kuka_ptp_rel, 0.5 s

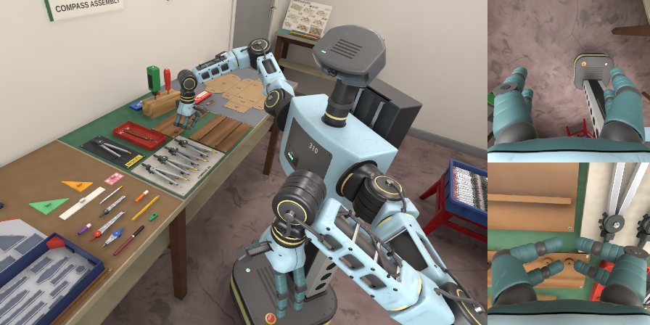R joints 33 113 -52 108 105 -68 -44, 327 -527 35, 1 1 -100, 73 68 1, 12, tips 19 -14 109, 19 14 109, -19 15 109, -19 -14 109. L joints 91 72 -62 120 106 -115 142, 369 289 208, 0 0 -100, 0 -100 0, 112, tips 19 66 131, 19 -66 131, -19 -66 131, -19 66 131. Torso joints 597. Base. Camera 597 520 731, -37 -69 -62, -91 39 11

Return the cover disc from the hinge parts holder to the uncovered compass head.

R: PTP_REL {A1 2.85, A2 -1.21, A3 -10.01, A4 -23.77, A5 8.12, A6 -1.15, A7 -24.72}
